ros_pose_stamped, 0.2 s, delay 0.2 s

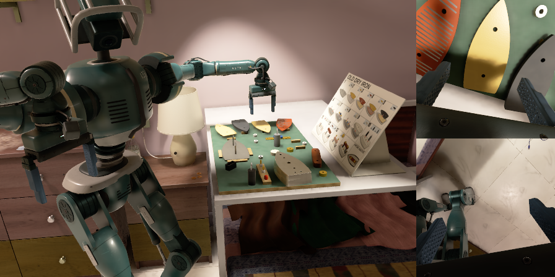R 307 -370 275, 0 0 -100, 0 -100 0, 110. L 226 687 101, 0 0 -100, -73 -69 0, 90. Base. Camera 901 -714 603, -53 76 -38, 83 56 -6
right_pose: {position: {x: 0.3071, y: -0.3697, z: 0.2752}, orientation: {x: 1.000, y: 0.000, z: 0.000, w: 0.000}}
right_gripper: {position: 0.1100}
left_pose: {position: {x: 0.2264, y: 0.6873, z: 0.1006}, orientation: {x: -0.919, y: 0.395, z: -0.002, w: 0.002}}
left_gripper: {position: 0.0900}
base: {forward: 0.0000, left: 0.0000, turn_left: 0.000}

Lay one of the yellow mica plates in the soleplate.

left_pose: {position: {x: 0.2253, y: 0.6862, z: 0.0860}, orientation: {x: -0.919, y: 0.395, z: -0.002, w: 0.002}}
left_gripper: {position: 0.0770}
